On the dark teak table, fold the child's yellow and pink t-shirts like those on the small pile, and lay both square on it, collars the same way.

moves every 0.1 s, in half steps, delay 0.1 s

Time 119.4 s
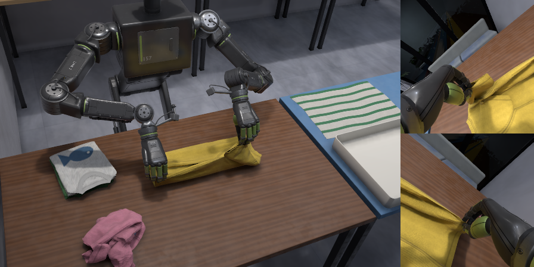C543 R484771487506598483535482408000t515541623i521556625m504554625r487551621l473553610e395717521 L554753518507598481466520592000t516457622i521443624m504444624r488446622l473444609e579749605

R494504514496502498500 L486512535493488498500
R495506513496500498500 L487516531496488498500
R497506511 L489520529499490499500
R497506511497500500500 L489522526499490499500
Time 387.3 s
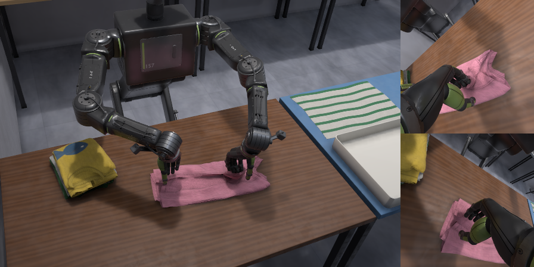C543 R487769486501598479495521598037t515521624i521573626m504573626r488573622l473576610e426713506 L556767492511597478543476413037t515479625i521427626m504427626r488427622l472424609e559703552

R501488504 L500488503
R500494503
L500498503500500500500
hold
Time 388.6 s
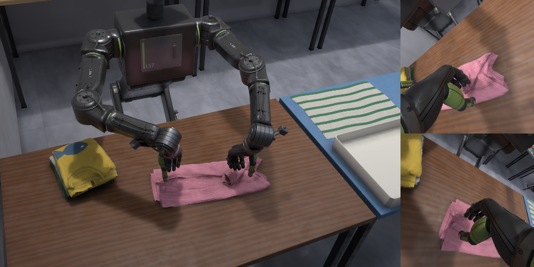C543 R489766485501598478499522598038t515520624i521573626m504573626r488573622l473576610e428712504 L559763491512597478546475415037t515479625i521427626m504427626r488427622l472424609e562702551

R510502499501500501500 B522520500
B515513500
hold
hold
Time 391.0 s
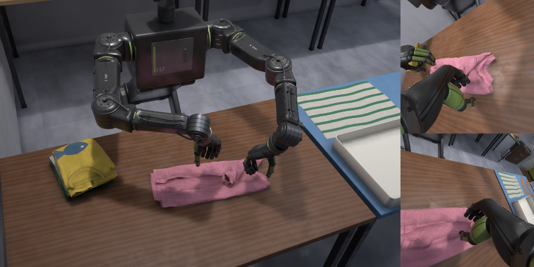C543 R520759499492599486547516586039t515520624i521574626m504574626r488574622l473576610e443711501 L572764491513597481578478442038t515480625i521426626m504426626r488426622l472424609e584702556

R551492532503532497500t500499500r500501500 L507498507497474506500t500501500e520494517
R551494529503530497500 L507498507498474504500e519494518
R551496529503528497500 L508496506500474506500
R550498528500528497500 L510498505501474510500
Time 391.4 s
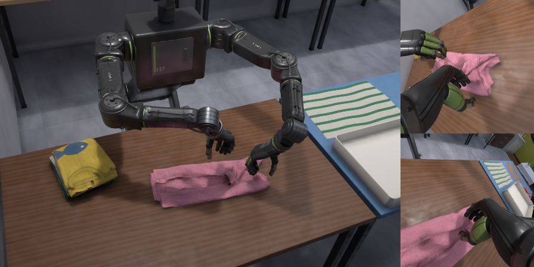C543 R532757506491599489566514574039t515520624i521574626m504574626r488575622l473576610e449711502 L574764492513598482589481458039t514481625i521426626m504426626r488426622l472424609e589701560

R551502529499528499500t500499500l500501500 L507500505501472513500i500499500m500499500r500499500l500499500
R553502528497528497500 L507500505501472513500
R553504525499528496500i500501500m500501500e532496509 L508502506501472513500
R551504526499526496500e534494510 L508502503501470513500
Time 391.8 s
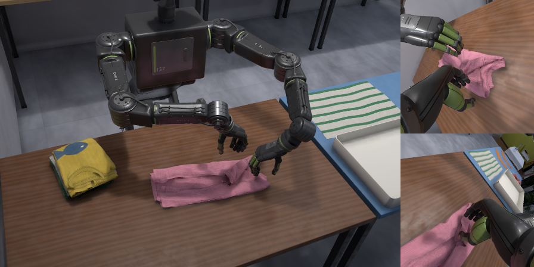C543 R543758511490599490579514560040t515519624i521574626m504574626r488575622l473577610e454711503 L575764493508599485596489476040t514481625i521426626m504425626r488425622l472423609e592703563

R551506526497526497500e536496513 L507502505502470511500
R553508525497528497500e540496515 L507502505501472513500
R553512525499528496500t500499500r500501500l500501500e542498516 L507506505501472513500t501501500i500499500m500499500r500499500l500499500
R553514525497526497500 L507506505501472513500
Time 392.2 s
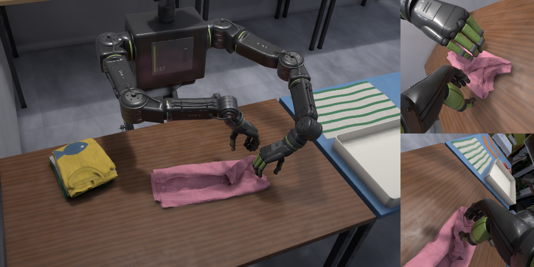C543 R555761516490599490590513542041t515519624i521575626m504575626r488575622l473577610e462709506 L577766493501599487600499498040t514481625i521425626m504425626r488425622l472423609e596705568

R550512522497526497500 L506502503501474510500
R546514520499524499500 L507506505501474510500
R536512516500518497500i500501500m500501500 L506502503500480508500t500501500
R526510514500514497500 L503502503501486507500
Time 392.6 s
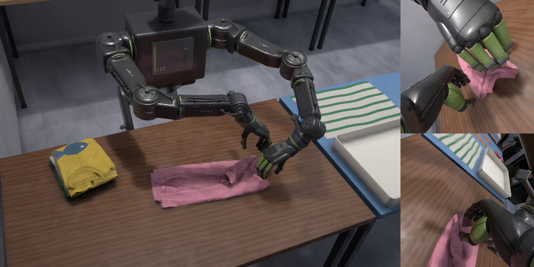C543 R567764521490599491597512523042t515518624i521575626m504575626r487576622l473578610e473709511 L579767494495599487598508519042t515482625i521425626m504424626r488424622l472422609e600708574

R512504508499508499500 L499500501501492504500
hold
hold
hold
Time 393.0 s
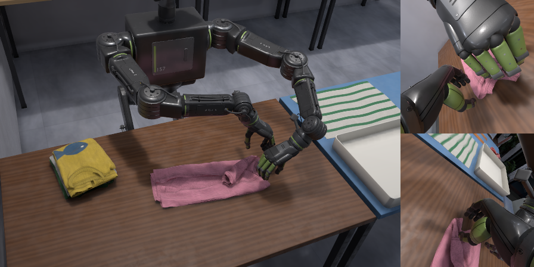C543 R569765522490599491597511520043t515518624i521576626m504576626r487576622l473578610e475710512 L579768494493599488597510522042t515482625i521424626m504424626r488424622l472422609e601709574

hold
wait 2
R496498501
L496498501
hold
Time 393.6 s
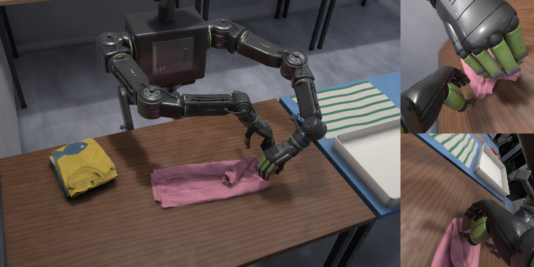C543 R569765522490599491597511520043t515518624i521576626m504576626r487576622l473578610e474709512 L579768494493599488597509522042t515482625i521424626m504424626r488424622l472422609e601709574

hold
R499500501
R503508503 L497510503e497500497
R507518505501500499500 L497526503501500499500
R510524508 L497532503
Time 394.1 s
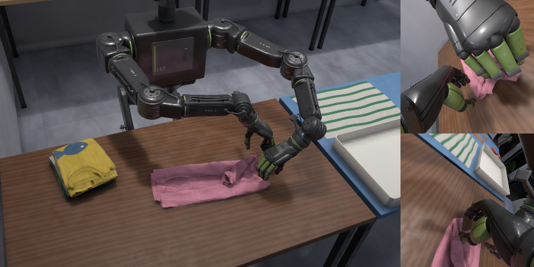C543 R569766522490599491597511520043t515518624i521576626m504576626r487576622l473578610e475710512 L579769494493599488597509522042t515482625i521424626m504424626r488424622l472422609e601709574

R510524508501500499500 L496532504501500499500
R510524508501500499500 L497530506
R508524506 L497528506501498499500
R504528504 L497524503
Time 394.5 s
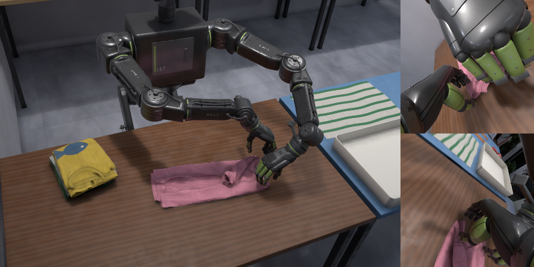C543 R572773524491599493597510520043t515518624i521576626m504576626r487576622l473578610e478715515 L579777495494599489597508523042t515482625i521424626m504424626r488424622l472422609e600713573

R501530501 L497518503
R497528500 L499510501
R497524500e501526507 L497508500
R497522500e502530509 L496504501
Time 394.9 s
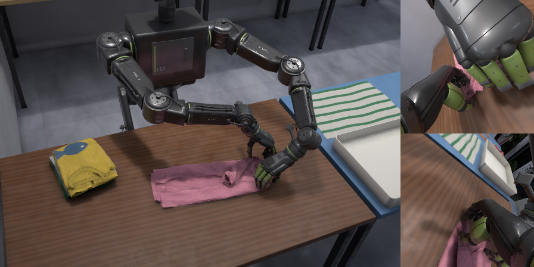C543 R573778524491599493597510520043t515518624i521576626m504576626r487576622l473578610e478718516 L579781495494599490597508523042t515482625i521424626m504424626r488424622l472422609e599715573

R499516501e501518507
R497508503
hold
hold
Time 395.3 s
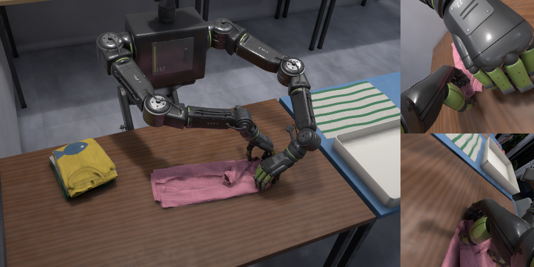C543 R573783524491599493597510520043t515518624i521576626m504576626r487576622l473578610e478722517 L579782495494599490597508523042t515482625i521425626m504424626r488424622l472422609e599715573

R497496500
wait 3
R499498501 L499498501
R499500501 L499500501
L499502501
R497500503
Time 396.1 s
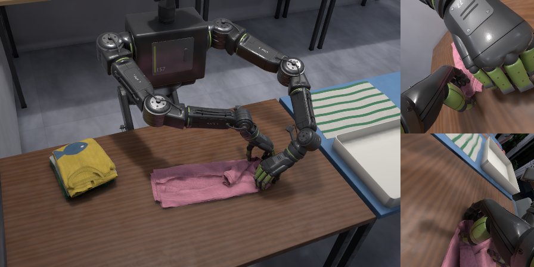C543 R573783524491599493597510520043t515518624i521576626m504576626r487576622l473578610e478722517 L579782495494599490597508523042t515482625i521424626m504424626r488424622l472422609e599715573

L497500503
hold
R497498500
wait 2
R499500501 Li500500499
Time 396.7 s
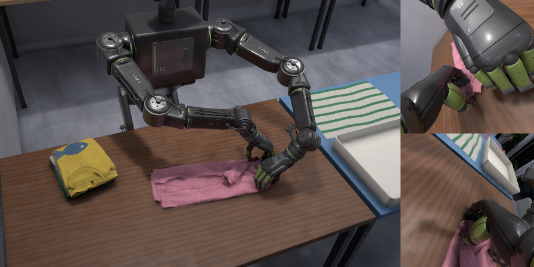C543 R573783524491599493597510520043t515518624i521576626m504576626r487576622l473578610e478722517 L579782495494599490597508523043t515482624i521424626m504424626r488424622l472422609e599715573

R499502501
hold
hold
R494500500t500501500i500498500m500499500r500495500l499496500 L497500500t500499500i500499501m500501500r500503500l500503500
R492502500500502503500t501506499i500495499m500498499r500493500l499493500 L494498500t500495499i500501500m500502499r500506500l500506500
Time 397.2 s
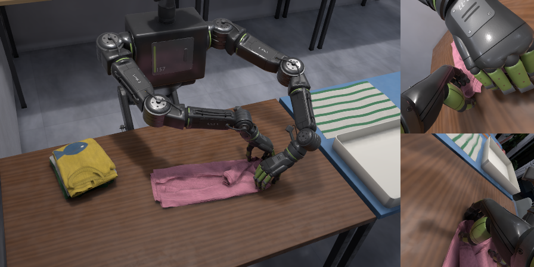C543 R573783524491599493597510520043t515518624i521576626m504576626r487576622l473578610e478723517 L579782495495599489597508523043t515482624i521424625m504424626r488424622l472422609e599715573

R492502500t501510499i500493499m500497499 L494498500500502503500t500490499i500504500m500503499
R492502500500500503500m500497499 L494498500m500503499
R493502501500500503500t501510498i500494499m500496499r500498500l500498500 L494498500499500501500t501490498i500505499m500504499r500502500l500502500
R493500501498500504500t501509498i500494499m500496500r500497500l500497500 L496498501499500501500t501491498i500506499m500505499r500503500l500503500
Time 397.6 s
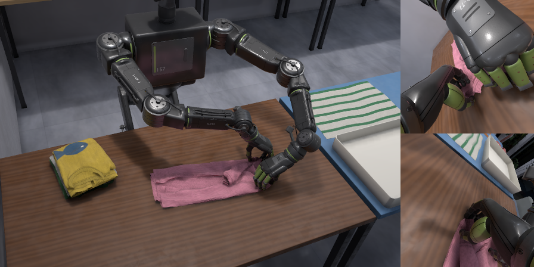C543 R572784524490599493597511519030t515526624i521570625m504573625r488569622l472571610e478722517 L578782494493599490597509522031t515474624i521427625m504427625r488430622l472428609e599716572

R494500500498500504500t500508498i500494499m500496500r500497500l500497500 L496498501500500503500t501492498i500506499r500503500l500503500
R494500500498500504500m500497500r500497500l500497500 L494498500500500503500t500495499m500503500r500503500l500503500
Rt500504500i500496500m500497500r500497500l500497500 L493498501t500497500i500503500m500503500r500503500l500503500
R494498500500500503500t500504500m500497500r500497500l500497500 L494498503499500501500t500497500i500503500m500503500r500503500
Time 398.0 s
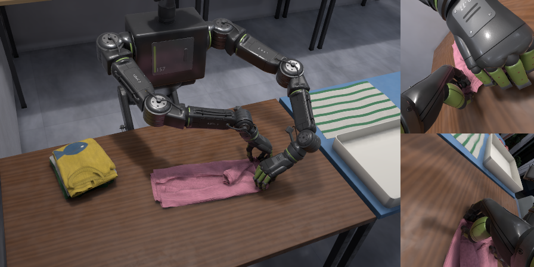C543 R571784523487599492597514519017t516534622i521564624m504569624r488566622l472568610e479722517 L577782494491599489597511522018t516465622i521433624m504432624r488433622l472431609e598717572

R494500500498500504500i500497500m500497500l500497500 L496498501i500503500m500503500l500502500
R494500500498500504500t500504499i500496499m500496499r500497500l500497499 L494498500500500503500t500496499i500503500m500503500r500503500l500503500
R493500501t500504499i500496499r500497500l500497500 L494498500500500503500i500503500m500503500
R493500501500500503500m500497500r500497500l500497500 L496500501500500503500i500503500m500503500r500503500l501503500
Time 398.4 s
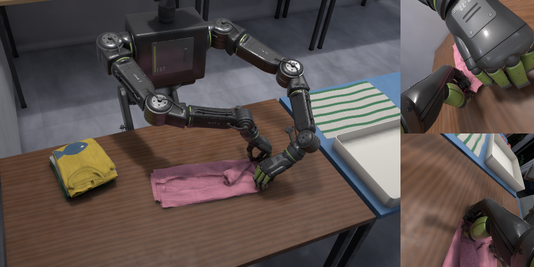C543 R570784523484598492597517519010t516537622i521561624m504565624r488562622l472564609e479721518 L577782494489599489597513522011t517462622i521436624m504435624r488437622l472434609e598717572

R494500500500500503500i500497500 L494498500t499497500i500503500
R494500500498500504500t500503499m500498500 L494498500499500501500m500502500r500502500l500502500
Ri500497500m500498500r500498500l500498500 L496498501499500501500t500497500i500503500m500502500r500502500l500502500
R496500501500500503500t501503500 Lt500497499i500503499m500503500r500502500l500503500
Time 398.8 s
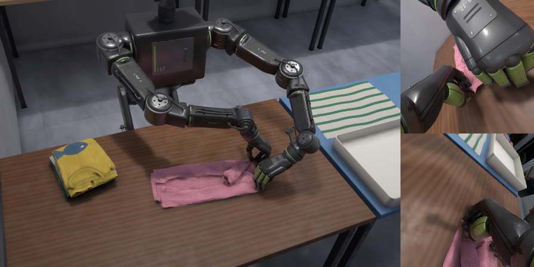C543 R569784523482598491596519519007t516539621i521559624m504563624r488560622l472562609e480721518 L576782494488599488596514522007t516461622i521438624m504437624r488439622l473437609e598718572

R497500500500500503500t501503500i500497500m500498500r500498500 L499500501500500503500t500496499i500504499m500503500r500502500e496498493
R499500501498500504500t501504499l500499500 Lm500503499r500502500l500502500
Ri500497499m500497500r500498500l500498500
Rt500505499i500496499r500498500 Lm500503499r500502500l500501500
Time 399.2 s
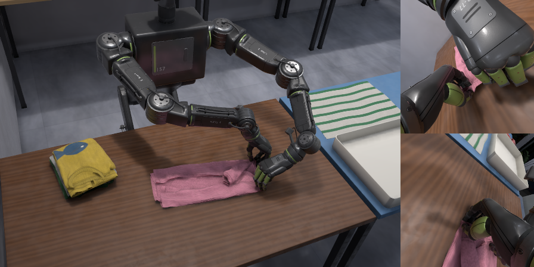C543 R569784523480598491596521519004t516540622i521557624m504561624r488558622l472560609e481721519 L576782494486598488596516522004t516459621i521440624m504439625r488441622l473440609e598717572

Rl500498500 L499498501t500496499i500504499
Rm500498499
Rt501505498i499495499m500498499r500498500l500498500 Ll500501500
Rt501506498m500497499 Lm500503499r500501500
Lt500496499
Li500504499l500501500
Rr500499500l500499500
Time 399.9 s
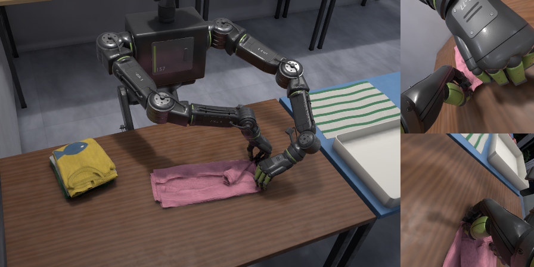C543 R570784523480597490596522519002t515540622i521556625m504558624r488554622l472556609e481720519 L576782494486598488596516522003t517459622i521440625m504441624r488444622l472442609e598717572

Ri500495498
Lt500495499
Li499505499
Lr500501500
Lt500495498m500504499l500501500
Li500506498
Lt500494498r500501500
Ll500501500
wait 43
R496494501 L499492501
R496484501500500497500 L497482500
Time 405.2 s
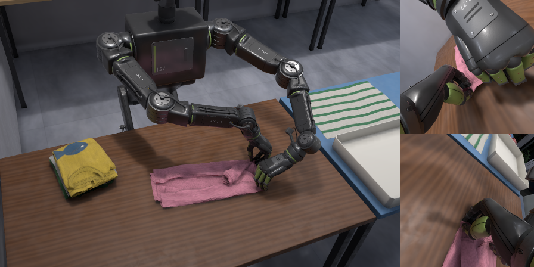C543 R570784523480597490596522519002t515540622i521556625m504558624r488554622l472556609e481720519 L576782494486598488596516522002t516458622i521441625m504441625r488445622l472444609e598717572

R494468503502500496500 L494470500r500501500
R491458502502500496500 L493460501499500499500
R490452501500500494500 L492452500
R487450501500498494500 L487450498
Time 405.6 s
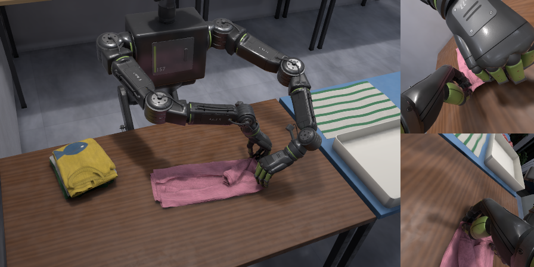C543 R569778523482598491596520519001t516541622i521556625m504558624r488554622l472556609e479718517 L576777494487598488596516522002t516458622i521441625m504442625r488446622l472444609e599714573

R483448499502498496500e478474482 L483450496500500497500
R480448499502498496500e478474482 L482450495
R476452497500500494500e474478480 L479450495501498499500
R473454497502500493500e467480479 L476452495
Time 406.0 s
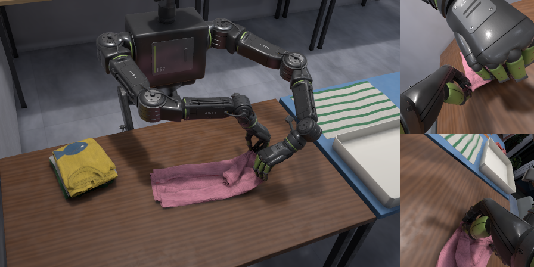C543 R566768523486599491597516520001t516541622i521556625m504557624r488554622l472556609e474713512 L573767493488598487596515522002t516458622i521441625m504442625r488446622l472444609e600709574

R472454496 L473456495499498499500
R469456496502498496500 L472456493
R466458496502498496500 L469458493
R465462494502500496500 L465460491501500499500e489472488
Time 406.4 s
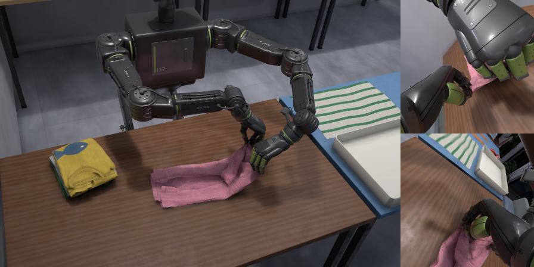C543 R561758522490599492597512521001t516541622i521556625m504557624r488554622l472556609e467709508 L568757491489599487596514524002t516458622i521441625m504442625r488446622l472444609e600704573

R465466494500500494500 L465466491500500497500
R466468493500500494500 L466468493
R473476495 L475478496
R482484498501498499500 L482484498
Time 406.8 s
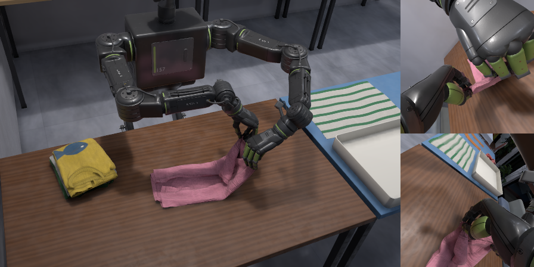C543 R553750520494600493598507521001t516541622i521556625m504557624r488553622l472556609e457706504 L560749489490599487596513524002t516458622i521441625m504442625r488446622l472444609e598699571

R490492501 L489490499
hold
hold
hold
hold
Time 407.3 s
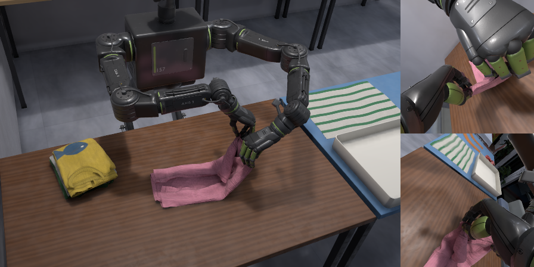C543 R551749520494600493597507522001t516541622i521556625m504557624r488553622l472556609e456706503 L559748489490599487596513524002t516458622i521441625m504442625r488446622l472444609e598699571

hold
R490494498 L492494500
R482488498500500497500 L482488498
R471480494 L471480494500498497500
R462476491502500496500 L464476493
R457474491502500496500 L458474490
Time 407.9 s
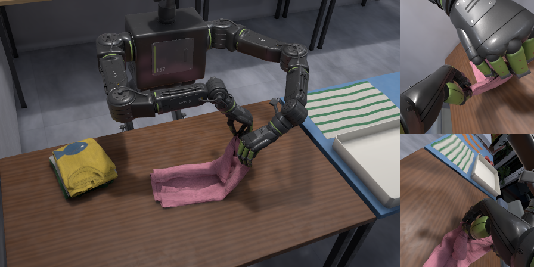C543 R548747519495600493597506522001t516541622i521556625m504557624r488553622l472556609e452705502 L555746488491599487596512524002t516458622i521441625m504442625r488446622l472444609e597697569

R452476492500500494500 L452474489e481482479
R451478491500498494500 L450478489499500499500m501504499e480478481
R450482489502498496500 L450484489500498497500
R448488488502500496500e445502496 L450488489
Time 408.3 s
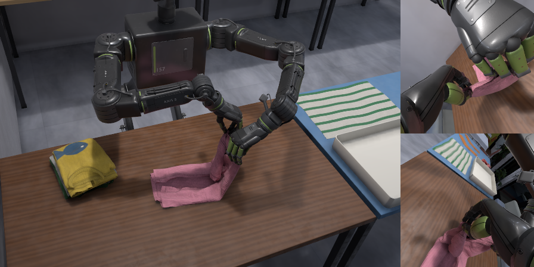C543 R538742516500600494597501522001t516541622i521557625m504557624r488553622l472556609e439705500 L545741485492599487596511525002t516458622i521441625m504442625r488446622l472444609e593693565

R448492488502500493500e441500497 L450490489
R447494489 L448492488499500499500l500501500
R447494489502498496500 L450494489
R448490488502498496500 L448490488499498499500e471486475
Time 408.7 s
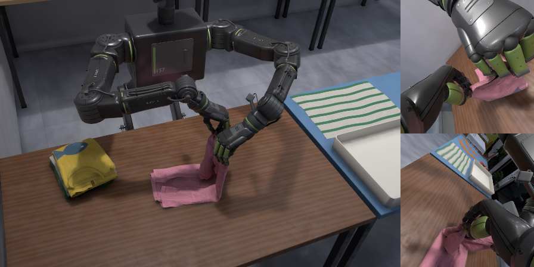C543 R528741513503600495597498522001t516541622i521557625m504557624r488553622l472556609e429706500 L535740483493599488596510525001t516458622i521441625m505442625r488446622l472444609e589692561

R447498489502498496500 L447496489e471484477
R448498491500500494500 L447498489e469492474
R450500489502500496500 L450500489499500499500
R450504489502498496500 L450502489
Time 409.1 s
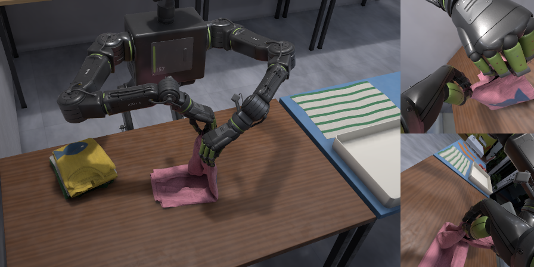C543 R515740510508600496597493523001t516541622i521557625m504557624r488553622l472556609e413708502 L522739479494599487596509526001t516458622i521441625m505442625r488446622l472445609e581689555

R450508489502498496500 L450506489499498499500
R450512489500500494500 L450512489
R451514488500500494500 L452514489
R452518489502500496500 L454518491500500497500
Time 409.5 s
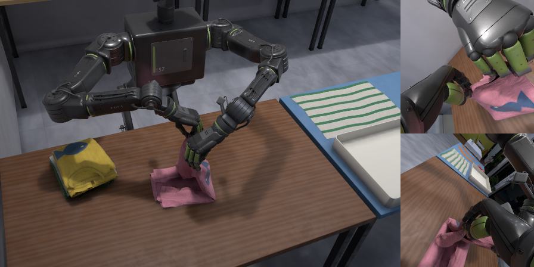C543 R504743507512599497596489524001t516541622i521557625m504557624r488553622l472556609e400712507 L511741476495599487596508527002t516458622i521441625m505442625r488446622l472445609e574690550

R454518491502498496500 L454520491e459500478
R457520491502498496500 L455522489499498499500e461506478
R458524490500500494500 L458522490e464510481
R459528491500500494500 L461528493e464516481
